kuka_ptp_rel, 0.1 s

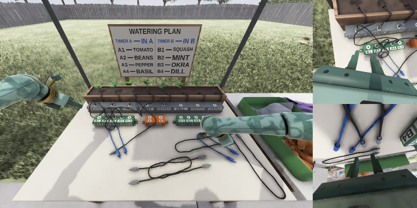R joints 88 47 -116 109 96 -128 21, 432 -377 65, 8 -70 -71, 99 11 1, 34. L joints 72 73 -64 96 102 -73 22, 558 420 194, 47 -16 -87, -34 -94 -1, 34. Torso joints 312. Base. Head 0 43. Camera 159 0 574, 73 0 -68, 0 -100 0

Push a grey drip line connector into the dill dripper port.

R: PTP_REL {A1 -0.95, A2 -0.58, A3 -0.03, A4 -0.99, A5 -1.15, A6 0.67, A7 -0.42}
R: GRIP(31.1)
